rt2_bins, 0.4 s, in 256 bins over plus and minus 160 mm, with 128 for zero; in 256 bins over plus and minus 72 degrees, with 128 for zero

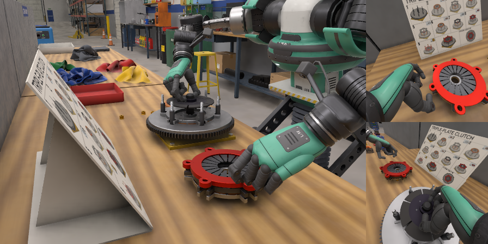R 448 -2 98, -22 38 -90, 87 49 -1, 20, tips 16 23 107, 17 70 108, 6 45 63, -10 42 56, -22 42 51. L 495 407 62, 0 -45 -89, -100 0 0, 27, tips 16 -18 107, 16 -76 108, 6 -43 74, -10 -40 66, -21 -39 60. Base. Camera 796 820 342, -35 -88 -32, -93 37 -1

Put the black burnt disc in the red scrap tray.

0 128 128 149 128 128 128 243 128 128 128 128 128 128 128 128 128 128 128 128 128 128 128 128 128 128 128 128 128 183 128 128 128 128 128 128 128 128 128 128 128 128 128 128 128 128 128 128
